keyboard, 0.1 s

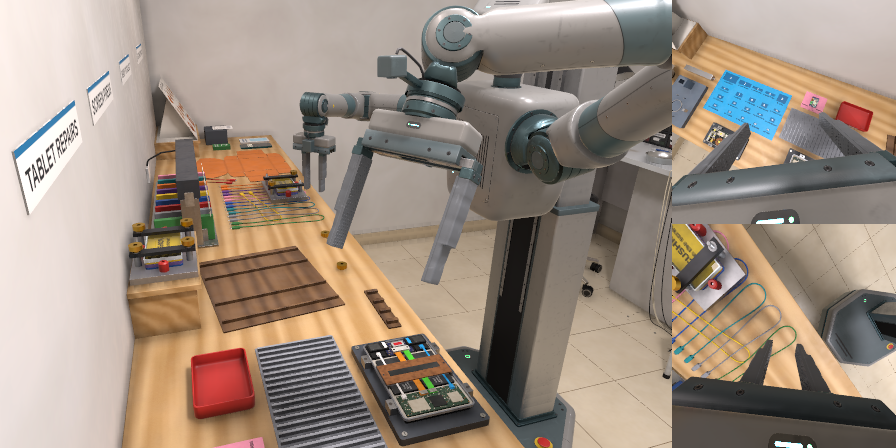R -66 503 1511, 0 100 1, 88 1 -48, 42. L 55 258 525, -32 88 -36, -75 0 66, 128. Base. Camera 1361, 0 39 92, 100 -1 0

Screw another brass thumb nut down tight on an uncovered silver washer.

R> d3 s9 q4
